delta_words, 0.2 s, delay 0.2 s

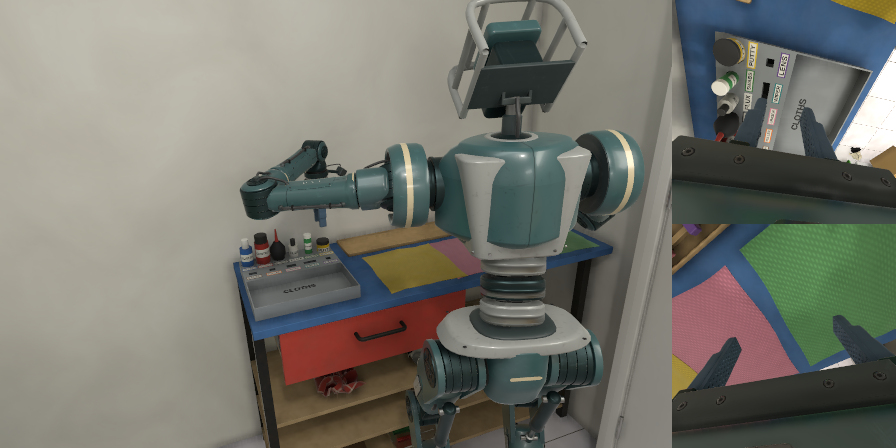R 555 582 1434, 0 100 0, 100 0 1, 110. L -78 498 1276, 1 100 0, 31 -1 -95, 41. Base. Camera 685, -2 37 93, 100 6 0

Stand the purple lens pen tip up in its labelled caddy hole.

R right 0 L right 24 down 1 away 31 cw 5 B503494543
